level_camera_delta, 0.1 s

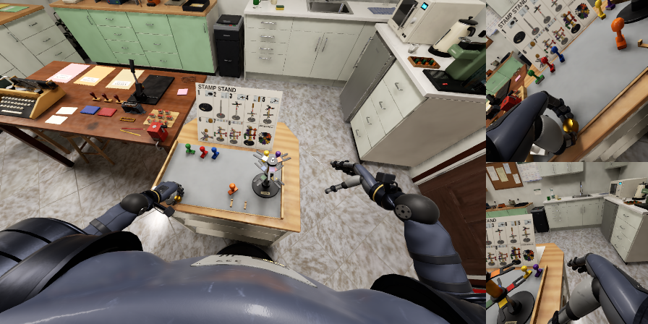R 311 506 265, -60 74 29, 44 0 90, 96, tips 15 -12 123, 21 106 124, 4 106 125, -13 107 122, -28 104 102. L -291 691 255, 0 100 0, -31 0 -95, 22, tips 15 -27 124, 24 -64 125, 6 -64 125, -10 -43 56, -22 -42 51. Base. Head 8 57. Camera 717, 0 84 54, 100 0 0

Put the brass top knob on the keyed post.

R500500500t500500500 L500499500500500500485t501490498i499505498m500504499r500501500l501500500 B500500500
